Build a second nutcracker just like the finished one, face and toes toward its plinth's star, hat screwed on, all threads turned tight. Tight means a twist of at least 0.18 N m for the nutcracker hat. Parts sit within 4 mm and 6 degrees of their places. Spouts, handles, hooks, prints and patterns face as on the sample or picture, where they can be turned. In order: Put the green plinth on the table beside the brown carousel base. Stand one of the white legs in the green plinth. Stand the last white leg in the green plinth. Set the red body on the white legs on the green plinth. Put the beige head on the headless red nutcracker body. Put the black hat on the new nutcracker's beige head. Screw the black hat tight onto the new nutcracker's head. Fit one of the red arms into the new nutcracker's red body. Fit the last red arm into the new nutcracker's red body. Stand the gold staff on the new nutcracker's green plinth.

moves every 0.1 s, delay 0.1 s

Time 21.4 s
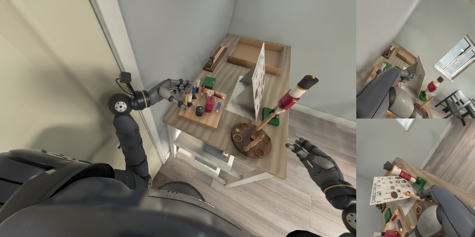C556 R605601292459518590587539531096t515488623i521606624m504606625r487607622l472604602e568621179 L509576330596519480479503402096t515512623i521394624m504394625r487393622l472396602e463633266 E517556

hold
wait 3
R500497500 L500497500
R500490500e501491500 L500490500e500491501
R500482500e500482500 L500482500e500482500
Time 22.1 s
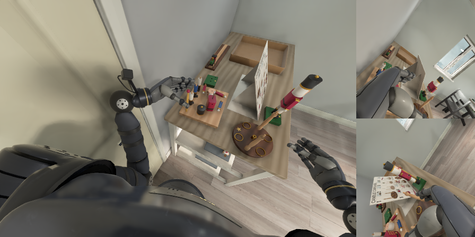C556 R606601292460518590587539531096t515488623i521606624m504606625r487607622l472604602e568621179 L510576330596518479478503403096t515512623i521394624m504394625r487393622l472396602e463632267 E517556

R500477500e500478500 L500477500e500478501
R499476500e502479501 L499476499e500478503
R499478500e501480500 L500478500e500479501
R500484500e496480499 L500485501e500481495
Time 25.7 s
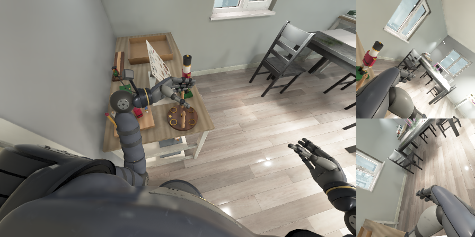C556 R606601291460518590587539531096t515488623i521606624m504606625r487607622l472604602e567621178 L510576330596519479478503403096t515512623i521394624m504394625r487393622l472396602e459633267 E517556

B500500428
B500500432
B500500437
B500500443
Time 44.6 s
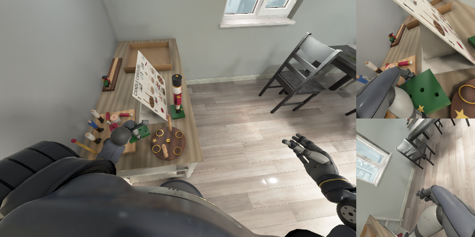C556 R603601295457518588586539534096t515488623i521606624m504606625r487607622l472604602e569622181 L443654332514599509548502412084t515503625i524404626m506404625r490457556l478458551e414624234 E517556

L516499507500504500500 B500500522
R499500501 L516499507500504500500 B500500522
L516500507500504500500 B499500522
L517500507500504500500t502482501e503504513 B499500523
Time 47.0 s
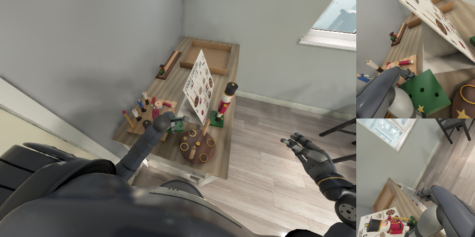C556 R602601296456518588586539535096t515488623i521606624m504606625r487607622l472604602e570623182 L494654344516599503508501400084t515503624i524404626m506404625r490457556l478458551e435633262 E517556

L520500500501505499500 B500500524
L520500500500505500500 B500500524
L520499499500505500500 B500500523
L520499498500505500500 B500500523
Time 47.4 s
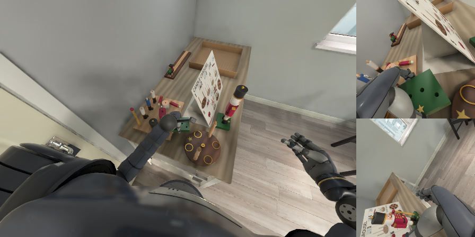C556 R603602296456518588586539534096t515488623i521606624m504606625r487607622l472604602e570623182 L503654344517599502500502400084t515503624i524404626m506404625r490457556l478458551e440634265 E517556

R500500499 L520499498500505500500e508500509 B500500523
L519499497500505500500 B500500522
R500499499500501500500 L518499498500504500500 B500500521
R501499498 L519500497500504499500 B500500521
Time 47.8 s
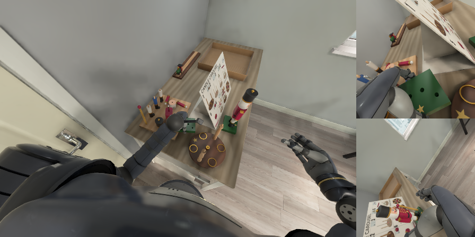C556 R603601296456518588586539534096t515488623i521606624m504606625r487607622l472604602e570623182 L512653343516599501492502400084t515503624i524404626m506404625r490457556l478458551e444634268 E517556

L518500497500504500500 B500500521
L517499497500504500500 B500500521
L517499497500504500500 B499500520
R500500499 L517499496500505500500 B499500519
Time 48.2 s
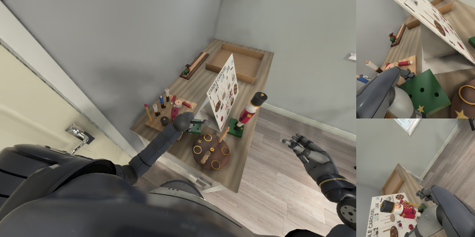C556 R603601296457518588586539534096t515488623i521606624m504606625r487607622l472604602e569622182 L520654342516599500486502401084t515503624i524404626m506404625r490457556l478458551e448634270 E517556

L516499496500504500500 B500500518
R501500498 L515499496500504500500 B500500518
L515500496500504499500 B500500517
L515500496500504499500 B500500517
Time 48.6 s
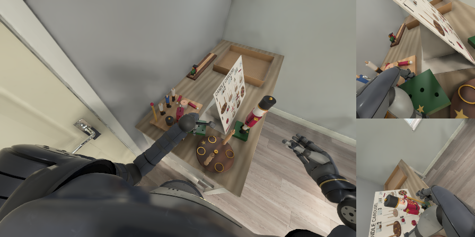C556 R603601295457518588586539534096t515488623i521606624m504606625r487607622l472604602e569622181 L527654340516599498480502402084t515503624i524404626m506404625r490457556l478458551e452633272 E517556

R500499499500501500500 L514499496500503500500 B500500516
R501500498 L513499496500503500500 B500500515
R501500498 L513499496500503500500 B500500514
L512499496500503500500 B500500514
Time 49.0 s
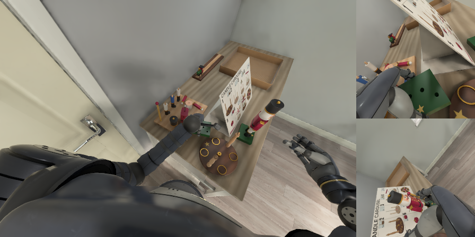C556 R604601295458518589586539533096t515488623i521606624m504606625r487607622l472604602e569622181 L533654339517599498475502403084t515503624i524404626m506404625r490457556l478458551e456633272 E517556

R501500499 L511499496500503500500 B500500513
R501500498 L511500496500503500500 B500500512
R500500498500501500500 L511500496500503500500 B500500511
R500499498 L510499496e503498504 B500500511
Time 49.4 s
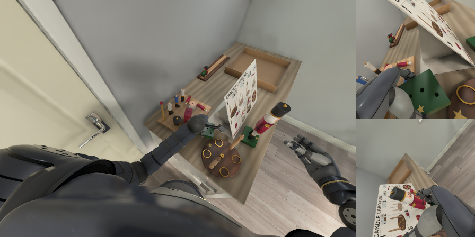C556 R604601294458518589586539533096t515488623i521606624m504606625r487607622l472604602e569622180 L538654337516599497470502404084t515503624i524404626m506404625r490457556l478458551e458632273 E517556

L508499497500502500500e502498504 B500500510
R501500499 L507500497500502500500 B500500509
R501500498 L508499497500502499500 B500500508
R501500498 L507499497500502500500 B500500507
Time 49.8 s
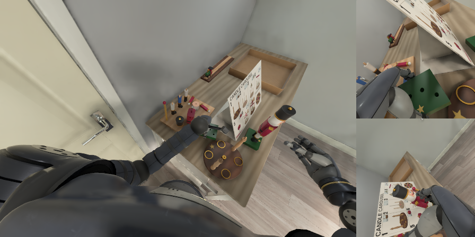C556 R604601294458518589586539532096t515488623i521606624m504606625r487607622l472604602e568622180 L542654335516599496467502405084t515503624i524404626m506404625r490457556l478458551e460632274 E517556

R501500498500501500500 L506499497500502500500 B500500506
R501500498 L506499497 B500500505
L505500498500501500500 B500500504
R501499499 L504500498500501500500 B500500504
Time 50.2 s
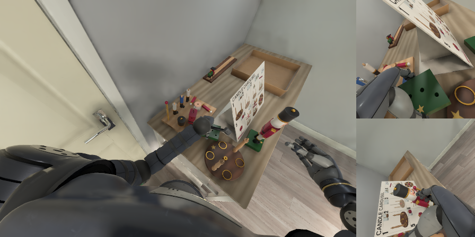C556 R605602293459518589587539531096t515488623i521606624m504606625r487607622l472604602e568621180 L545654334516599496465502406084t515503624i524404626m506404625r490457556l478458551e462631274 E517556

R501500498 L503499498500501500500
R501500498 L502499498500501500500 B500500502
R501500498500501500500 L502499499
L502500499
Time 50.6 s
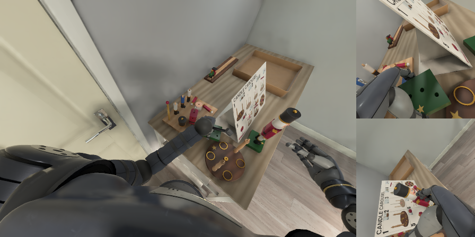C556 R605602292459518589587539531096t515488623i521606624m504606625r487607622l472604602e568621179 L546654333516599496464502407084t515503624i524404626m506404625r490457556l478458551e462631274 E517556

R501500498 L502500499500501500500
hold
L500499500
hold
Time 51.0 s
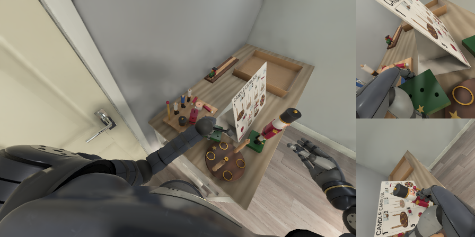C556 R606602292460518590587539531096t515488623i521606624m504606625r487607622l472604602e567621178 L547654333516599496463502407084t515503624i524404626m506404625r490457556l478458551e463631274 E517556

hold
L492501493501500498500e485503499
L484502485502500497500e469505499
L476503477503500496500e455503502
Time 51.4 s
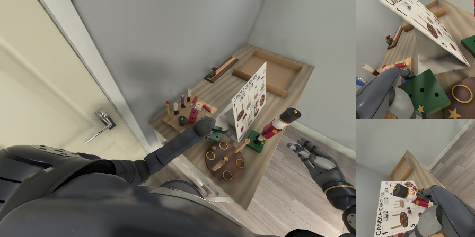C556 R606602292460518590587539531096t515488623i521606624m504606625r487607622l472604602e567621178 L545654331517598496463503407084t515503624i524404626m506404625r490457556l478458551e460632274 E517556

L470502471502500496500e447500504
L467504468501501498500e451500495
L468505469500501500500e463501478
L472510472498500502500t501482502i499509501m501509500e474501473
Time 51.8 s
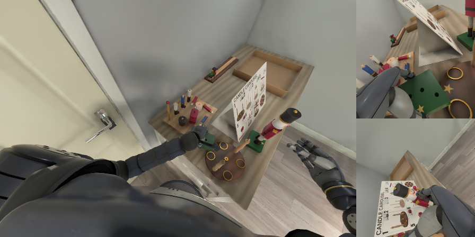C556 R606602292460518590587539531096t515488623i521606624m504606625r487607622l472604602e567621178 L534655320522598499462508408084t515503624i524404626m506404625r490457556l478458551e440632274 E517556

L477515477497500504500
L486518486497501503500
L494516494498501502500
L498510499
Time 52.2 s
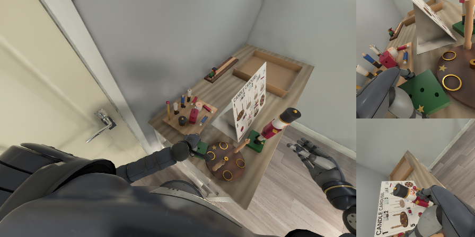C556 R606602292460518590587539531096t515488623i521606624m504606625r487607622l472604602e567621179 L524662310518598496461503408084t515503624i524404626m506404625r490457556l478458551e430632265 E517556

hold
hold
hold
L500504500
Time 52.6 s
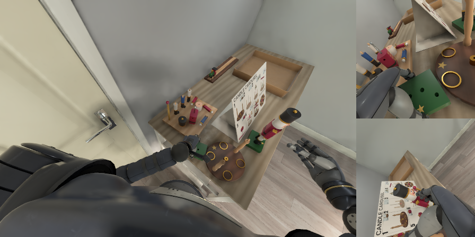C556 R606602292460518590587539531096t515488623i521606624m504606625r487607622l472604602e567621178 L524664310517598495461502408084t515503624i524404626m506404625r490457556l478458551e430632265 E517556

L500509500
L500512499
L500512499499499500500
L500511500
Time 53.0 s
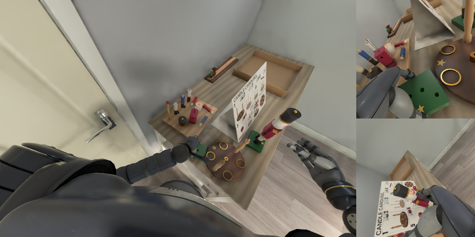C556 R606602292460518590587539531096t515488623i521606624m504606625r487607622l472604602e567621178 L524668310517598495461502408084t515503624i524404626m506404625r490457556l478458551e430632264 E517556

L499510500
L499508500
L500505500
L500502500
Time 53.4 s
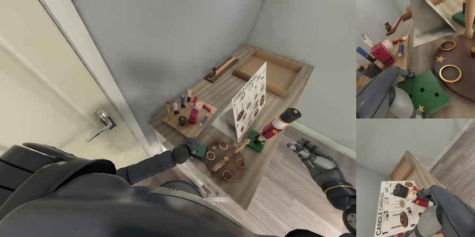C556 R606602292460518590587539531096t515488623i521606624m504606625r487607622l472604602e567621178 L524672310517598495462502407084t515503624i524404626m506404625r490457556l478458551e429632263 E517556

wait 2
L500501500t501491501i500504501m500505500
Lt499500500i500501500m500501500
Lt500501500i500499500m500498500
Lt500502500i500497500m500497500
Lt500503500i500496500m500496500
Lt500504500i500495500m500493501r500501502l500501501
Lm500492501r500501504l501503503
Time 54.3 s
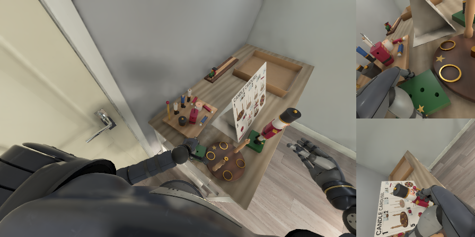C556 R606602292460518590587539531096t515488623i521606624m504606625r487607622l472604602e567621178 L524672310517598495462502407092t515508624i524400626m507401625r490457556l478458551e430632263 E517556

Lm500493500l500501504
Lr500501506l500501503
Lr500501505l500500502
Lm499499500r500501505l500500503
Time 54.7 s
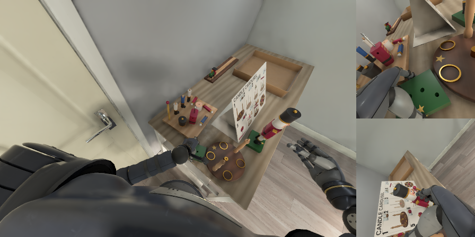C556 R606602292460518590587539531096t515488623i521606624m504606625r487607622l472604602e567621178 L524673310517598495462502408096t515510624i524397625m507395625r490459562l478460555e429632263 E517556

Li500499500r500500502
Lm499500500r500500502l501500502
Lr500500501l501500502
hold
R500500500500498499500 L500496500m499501500l500500501
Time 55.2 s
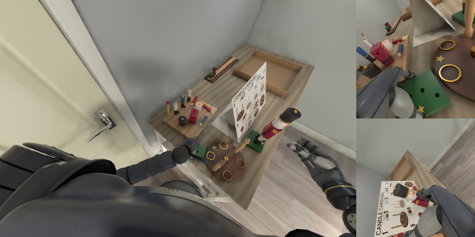C556 R606602292460518590587539531096t515488623i521606624m504606625r487607622l472604602e567621178 L524673310517598495462502408096t515510624i524397625m507395625r490460566l479460558e429632263 E517556

R500500501501495496500 L501490499
R499500502502491493500 L504481499501500501500m499501500
R497501502503487491500 L507474500503499501500m500501500
R496502503504486489500 L509470503505497502500t500489501i500506500m500508500e516502505
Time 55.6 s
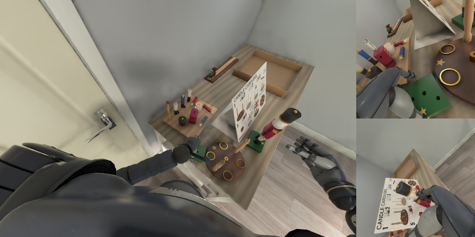C556 R605602292452520586586532540096t515488623i521606624m504606625r487607622l472604602e571619176 L525667310517599496462503407096t515510624i524398625m506396625r490460566l478461559e431633263 E517556

R494502504504486488500 L510471507508496503500t500486501i500510500m501512500
R492503504504486488500 L508473512510495504500t500488500i500510499m500512500
R491504504505486489500 L506474515510494503500t500491499i500509499m500512500
R489504505505487488500 L504474518509493502500t500489500i500511500m500512500
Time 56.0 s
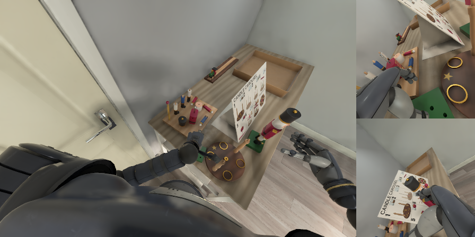C556 R601603293439525575579514560096t515488623i521606624m504606625r487607622l472604602e579613172 L528654314512599509468513406073t515496625i524409625m506408625r490460566l478461559e439634265 E517556

R488505505505487487500 L502475520509493502500t500486500i500513500m500512500
R487505506506487487500 L499476522509493502500t500488500i500513500m500512500
R486506506506488488500 L497478524508492502500t500498500i500501500m500501500e513498514
R484507506506488487500 L496479526507492501500t500493499i499503500m500504499r500500498l501500499e512498516
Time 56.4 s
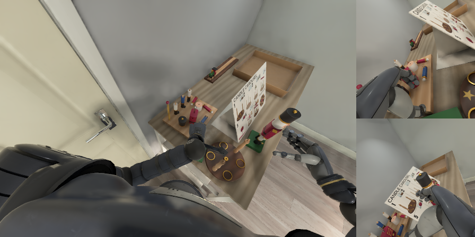C556 R596606295430531565567494574096t515488623i521606624m504606625r487607622l472604602e584612174 L528643324508597523478525406043t515482624i524424625m506423625r490460566l478461559e446634268 E517556

R483508506506488486500 L495480527506492500500t500502500i500501500m500501500r500501500l501500501e511498514
R481508506506488486500 L492481527506492500500t500495499i500505499m500505499r500500499l501500500e510497513
R481509506506489487500 L491482528505491500500t500500501i500503500m500502500r500500501l500500501e508496514
R480510506506490486500 L490484529504491500500t500496500r500499500
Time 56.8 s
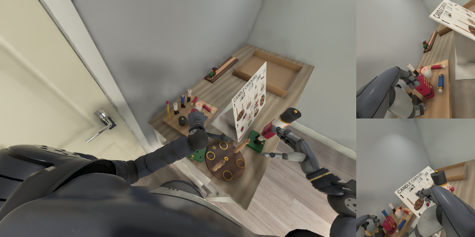C556 R588609298427540555549476584096t515488623i521606624m504606625r487607622l472604602e585615178 L526635336504594533490533406039t515480624i524426625m506426625r490460566l479461559e451633274 E517556

R480510506506490486500 L488485530504491499500t501490499i500504500m500504500r500499498l500500498
R480511505506490486500 L487487530503490499500t500501500i500500501m500500501r500500501l500501500
R479511505506490485500 L486488530502489499500i500499500r500501501
R479511505506490485500 L486490529502489499500l500500501
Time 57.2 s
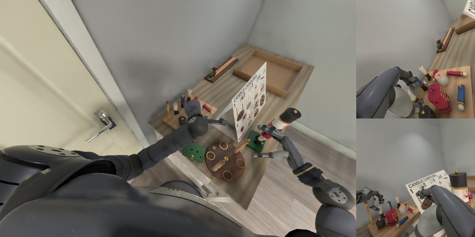C556 R580614300428549549532461586096t515488623i521606624m504606625r487607622l472604602e584618182 L521629348500593537502537407031t516474624i524428625m506428625r490459565l479461558e454631280 E517556

R479511505506491485500 L485492529501489499500
R479512504506492485500 L484495528500489498500
R479512504506492484500 L483496527500489498500e505494514
R480512503506492484500 L483498525499488498500e505494514
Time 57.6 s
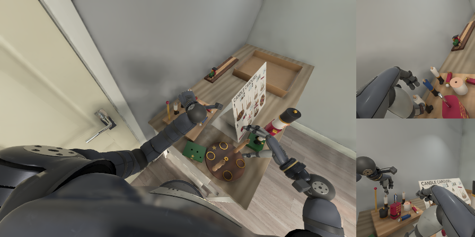C556 R570620302436563544507447585096t515488623i521606624m504606625r487607622l472604602e584620185 L514625362495593538520538410038t515480625i524427625m506426626r490460566l478461559e458629285 E517556

R481513502506493484500 L484501523498488499500
R483513502505493484500 L485503520497488499500
R484512501505493483500 L484505517497488498500
R485512500505494483500 L485507514496488498500
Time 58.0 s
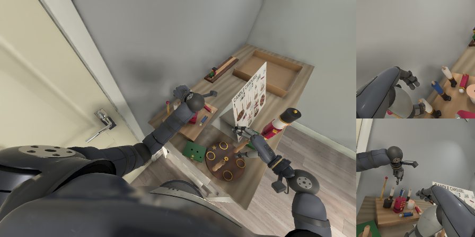C556 R563626303448574543483442580096t515488623i521606624m504606625r487607622l472604602e584621187 L506626371491594533537534414038t515480625i524427625m506426626r490460566l478461559e461626291 E517556

R486513498504495483500 L486509512495488499500
R489513497503495483500 L487511510495489499500e504494509
R491512496503495482500e500500499 L488513507495489499500e498494512
R493511496503495482500e499500499 L489513504495489500500e498495511
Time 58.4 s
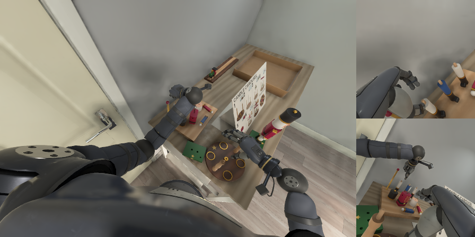C556 R558632302465583544462445574096t515488623i521606624m504606625r487607622l472604602e585620187 L500631376488596524552527419038t515480625i524427625m506426626r490460566l478461559e464624294 E517556

R496511495502496483500 L490513502495491500500e501496506
R498509494501497486500 L493513501497494499500
R500507495501498489500 L497513500499497499500
R500504496500498493500 L500510499499499500500
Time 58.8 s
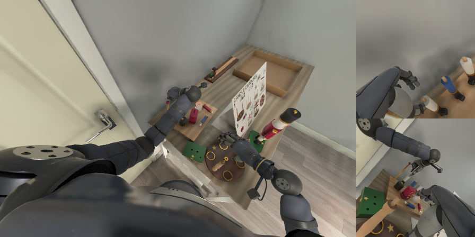C556 R557637300483588545445454570096t515488623i521606624m504606625r487607622l472604602e585620186 L497637377487598517562522425038t515480625i524427625m506426626r490460566l478461559e464622297 E517556

R500501498500499497500
hold
hold
hold
L499510500
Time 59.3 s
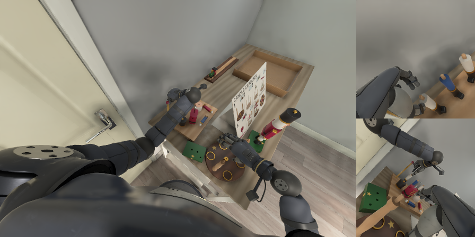C556 R557638299486588545443456569096t515488623i521606624m504606625r487607622l472604602e585619185 L497638376486598516562521425038t515480625i524427625m506426626r490460566l478461559e464623296 E517556

L499520500
L499524500
L500522500
L500520500
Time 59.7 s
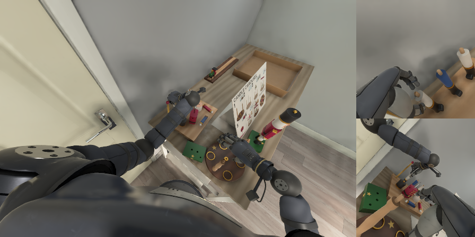C556 R557638299486588545443456569096t515488623i521606624m504606625r487607622l472604602e585619185 L497644377486598516562521425038t515480625i524427625m506426626r490460566l478461559e463624294 E517556

L500519499
L500518500
L500516500
L500514500
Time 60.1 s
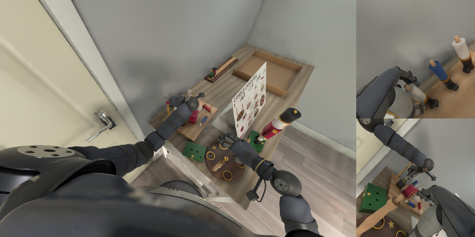C556 R557638299486588545443456569096t515488623i521606624m504606625r487607622l472604602e585619185 L497654377486598516562521425038t515480625i524427625m506426626r490460566l478461559e463625292 E517556

L500513500t500495500i500504500m500505500
L500510500t500494500
L500507499t500494500i500505500m500506500
Lt500495500i500505500m500506500
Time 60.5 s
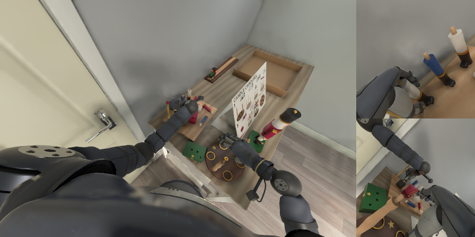C556 R557638299486588545443456569096t515488623i521606624m504606625r487607622l472604602e585619185 L496659377486598516562521425034t515478625i524429625m506429626r490460566l478461559e463625291 E517556

L500501500t500496500i500504500m500506500
Lt500495500i500505500m500506500
Lt500500499i500502500m500506500
Lt500494498i500502499m500503498r500500499
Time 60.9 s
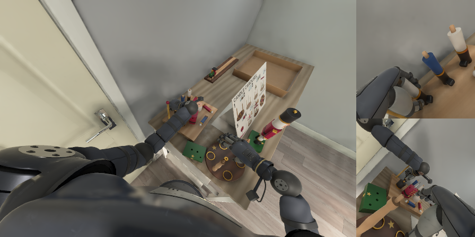C556 R557638299486588545443456569096t515488623i521606624m504606625r487607622l472604602e585619185 L497660377486598516562521425022t515472625i524435625m506436626r490460566l478461559e463626291 E517556

Lt501482495i499506498m500507496r500500497l501500498
Lt502474491i499510497m500510494
Lt502480494i499507498m500509496r500500497l501500497
L500497500t502479493i499508498m499510496r500500497
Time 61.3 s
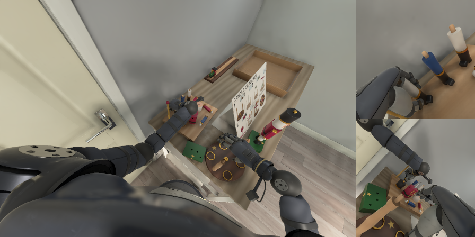C556 R557638299486588545443456569096t515488623i521606624m504606625r487607622l472604602e585619185 L497660376486598516562521425019t515470624i524436625m506437625r490460564l479461558e463626291 E517556

L500486500r500500497l501500498e498499504
L500473501500501500500i498509498r500500497l500500498e498497508
L500466505495505499500t502478493i498510497r500500497l500500498
L500466508489509498500t503478492i498512496m500509496l500500498
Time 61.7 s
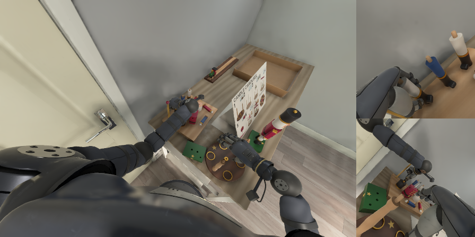C556 R557637299486588545443456569096t515488623i521606624m504606625r487607622l472604602e585619185 L497655376487598516562521424017t515469624i524435625m505439625r490460561l479461555e462625292 E517556

L502471507487512497500t503477492i498515495m500509496r500499497l500499498
L504475506487513496500t504476491i497517494l500499498
L505478503487513495500i497518494m500505498
R500500500 L506480499488513494500t504475490i496520493m500505498r500499499l500499499
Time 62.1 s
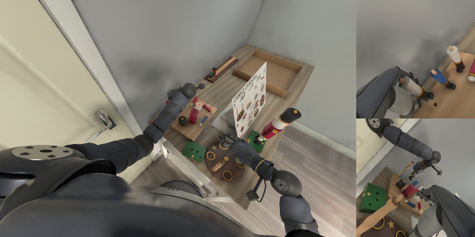C556 R557638299486588545443456569096t515488623i521606624m504606625r487607622l472604602e585619185 L498642379492600500549504413013t515467623i525434626m505444623r490460558l479460552e463621299 E517556

L506483496489514493500l500499499
L507484494489514493500
L508486492489514493500i497521493r499498499l500499499e497493510
L510487489491514492500e489493512
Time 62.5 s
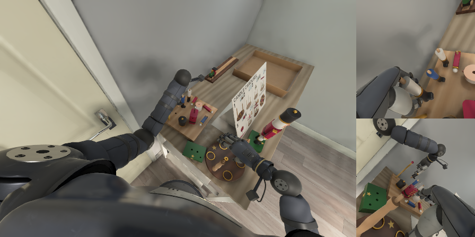C556 R557638299486588545443456569096t515488623i521606624m504606625r487607622l472604602e585620185 L500635377499599486532487406013t514466623i524433626m505444623r490459557l478459551e464618304 E517556

L510489486492514491500e482495511
L510491483492514490500e481496510
L511493480493515490500e480498506
L512495478494515489500i497521492m501504499e479499503
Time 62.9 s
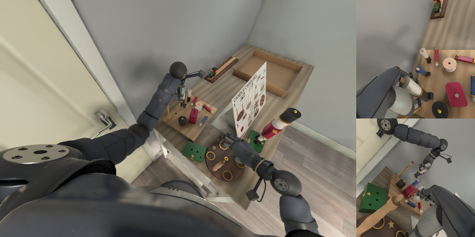C556 R557638299486588545443456569096t515488623i521606624m504606625r487607622l472604602e585620185 L505630371506596472509471405013t514466623i524434626m505444623r490457556l478458551e457615309 E517556

L513497476495515488500e478501500
L513499474497515488500e476503498
L513501471498515489500e478505494
L513503470499514488500e484509488
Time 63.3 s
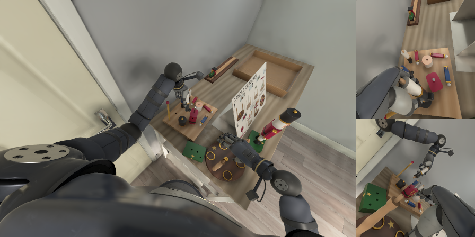C556 R557638299486588545443456569096t515488623i521606624m504606625r487607622l472604602e585620185 L512627360514591461478465409013t514466623i524434626m506444624r490457556l478458551e448615309 E517556

L514505469501515488500
L513506468502515489500
L512507468504515489500t506475490
L512508469505515489500
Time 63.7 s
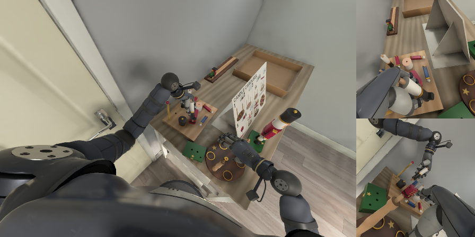C556 R557638299486588545443456569096t515488623i521606624m504606625r487607622l472604602e585620185 L517629348520589458455470416013t514466623i524434626m506444624r490457556l478458551e442620302 E517556

L511509470506515490500
L510510471507514491500
L509511472509514492500
L508511474510515493500i496522492m500503499
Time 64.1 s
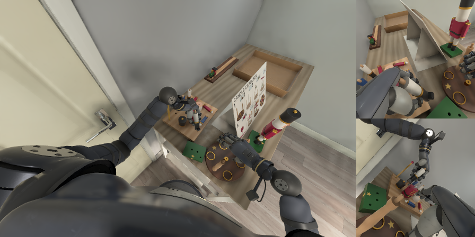C556 R557638299486588545443456569096t515488623i521606624m504606625r487607622l472604602e585620185 L522633334524589461434485426013t515467624i524434626m506444624r490457556l478458551e437626292 E517556

L507511475510515494500
L506511476511514495500
L505511478512514495500
L504512480512514496500
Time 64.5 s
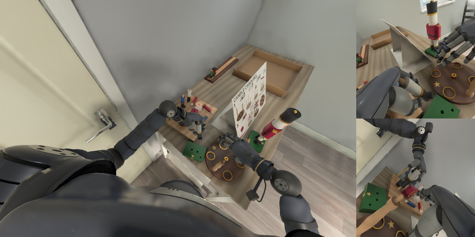C556 R557638299486588545443456569096t515488623i521606624m504606625r487607622l472604602e585620185 L526638322525592471417505444013t516467624i523434626m506444624r490457556l478458551e432628285 E517556

L503512481512514497500
L503512482513514498500
L502512484513513499500
L501511485513513500500t504475490m500502500
